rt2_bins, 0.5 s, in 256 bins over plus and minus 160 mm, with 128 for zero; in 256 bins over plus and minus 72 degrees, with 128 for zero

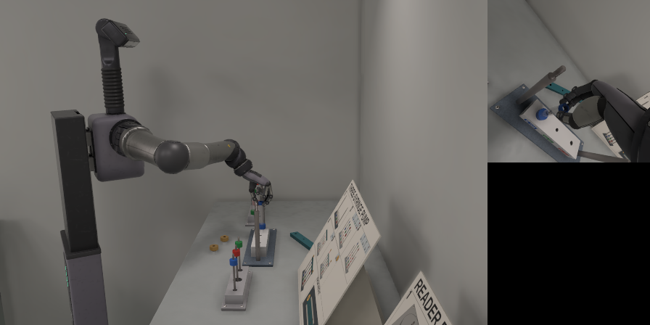R 439 -300 131, -2 1 -100, 86 -51 -2, 9, tips 12 28 104, 21 50 105, 5 49 105, -9 35 48. Base. Camera -221 -1709 604, 39 90 -21, 91 -40 -4

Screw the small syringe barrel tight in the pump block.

0 128 128 128 127 128 94 207 126 117 131 130 136 130 128 137 130 128 128 128 128 128 128
